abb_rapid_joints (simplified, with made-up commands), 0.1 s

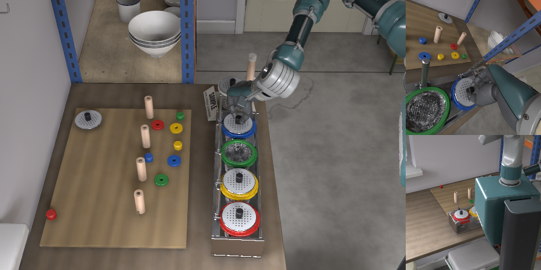R joints 98 48 -120 127 46 -86 122, 468 -172 116, 0 0 -100, 82 -57 0, 4, tips 15 33 124, 16 60 125, 6 45 63, -10 43 56, -22 42 51. Torso joints 773. Base. Camera 333 765 1047, 17 -66 -73, -97 -25 1
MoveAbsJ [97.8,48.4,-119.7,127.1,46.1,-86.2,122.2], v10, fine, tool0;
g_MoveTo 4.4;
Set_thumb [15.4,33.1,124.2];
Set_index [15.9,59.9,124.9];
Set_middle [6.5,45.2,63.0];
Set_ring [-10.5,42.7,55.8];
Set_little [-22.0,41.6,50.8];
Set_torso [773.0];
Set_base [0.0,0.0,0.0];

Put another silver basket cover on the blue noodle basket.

MoveAbsJ [97.6,48.4,-119.8,127.0,45.6,-86.1,122.3], v30, fine, tool0;
g_MoveTo 0.0;
Set_thumb [17.0,44.9,120.9];
Set_index [17.6,48.8,121.2];
Set_ring [-10.7,43.0,55.6];
Set_little [-21.6,41.6,50.7];
